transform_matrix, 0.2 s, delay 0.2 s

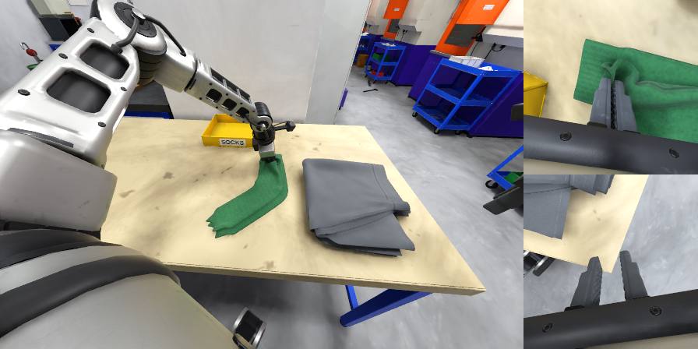R 496 -218 181, 18 2 -98, 85 -50 15, 23. L 574 285 26, 39 0 -92, -78 -53 -33, 3. Base. Head 31 43. Camera 111 43 427, 62 38 -68, 52 -85 0
right matrix: 0.489 0.854 0.178 0.496 0.866 -0.500 0.017 -0.218 0.104 0.146 -0.984 0.181; gripper: 0.023
left matrix: 0.492 -0.779 0.389 0.574 -0.846 -0.533 0.003 0.285 0.205 -0.331 -0.921 0.026; gripper: 0.003
base: 0.000 0.000 0.000
head: 0.549 0.750

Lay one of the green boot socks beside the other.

left matrix: 0.484 -0.766 0.424 0.580 -0.849 -0.528 0.015 0.290 0.212 -0.368 -0.905 0.034; gripper: 0.039
head: 0.547 0.749
